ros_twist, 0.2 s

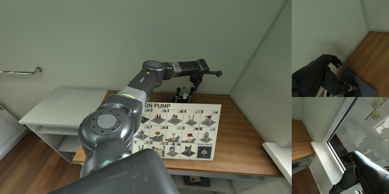R 445 -212 1307, 0 0 -100, 100 0 0, 96, tips 15 -12 123, 21 106 124, 4 106 125, -13 107 122, -28 104 102. L 628 531 1004, 0 0 -100, -75 -66 0, 61, tips 15 -8 124, 24 -84 125, 6 -84 125, -10 -40 66, -21 -39 59. Base. Head 65 41. Camera 30 76 1486, 32 69 -65, 91 -42 0

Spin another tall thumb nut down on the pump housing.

right_twist: {linear: {x: -0.006, y: 0.001, z: 0.002}, angular: {x: 0.00, y: 0.00, z: 0.00}}
right_gripper: {position: 0.096}
right_thumb: {thumb_x: 0.000, thumb_y: 0.000, thumb_z: 0.000}
right_index: {index_x: 0.000, index_y: 0.000, index_z: 0.000}
right_middle: {middle_x: 0.000, middle_y: 0.000, middle_z: 0.000}
right_ring: {ring_x: 0.000, ring_y: 0.000, ring_z: 0.000}
right_little: {little_x: 0.000, little_y: 0.000, little_z: 0.000}
left_twist: {linear: {x: -0.072, y: 0.017, z: 0.005}, angular: {x: 0.00, y: 0.00, z: 0.00}}
left_gripper: {position: 0.047}
left_thumb: {thumb_x: 0.001, thumb_y: -0.015, thumb_z: -0.001}
left_index: {index_x: 0.000, index_y: 0.000, index_z: 0.000}
left_middle: {middle_x: 0.000, middle_y: 0.000, middle_z: 0.000}
left_ring: {ring_x: 0.000, ring_y: 0.000, ring_z: 0.000}
left_little: {little_x: 0.000, little_y: 0.000, little_z: 0.000}
cmd_vel: {linear: {x: 0.000, y: 0.000}, angular: {z: 0.00}}
head: {pan: 0.00, tilt: 0.00}
